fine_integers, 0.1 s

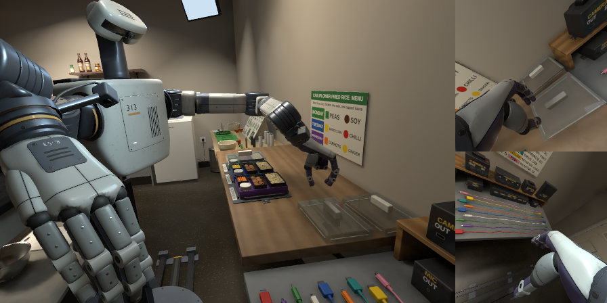R 440 -420 231, 0 0 -100, 98 -18 0, 96, tips 15 -12 123, 21 106 124, 4 106 125, -13 107 122, -28 104 102. L 629 143 107, -1 -1 -100, -90 -45 1, 35, tips 15 -22 125, 23 -72 126, 7 -71 125, -10 -40 66, -21 -40 59. Base. Camera 655 -561 400, -40 88 -27, 92 40 -7
44008,-42022,23055,24084,20148,44,9600,1496,-1205,12306,2110,10565,12424,396,10633,12532,-1254,10668,12163,-2813,10436,10223,62916,14297,10687,26641,-16496,-43,3453,1490,-2196,12458,2335,-7154,12553,655,-7144,12528,-997,-4001,6612,-2127,-3950,5944,0,0,0

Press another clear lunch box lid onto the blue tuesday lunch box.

44005,-42028,23092,24086,20154,72,9600,1492,-1200,12307,2112,10562,12425,393,10631,12533,-1256,10666,12164,-2814,10435,10224,65918,11362,8687,27132,-15674,-39,3499,1497,-2156,12447,2334,-7158,12551,651,-7171,12526,-1001,-3993,6612,-2100,-3954,5950,3,-3,0
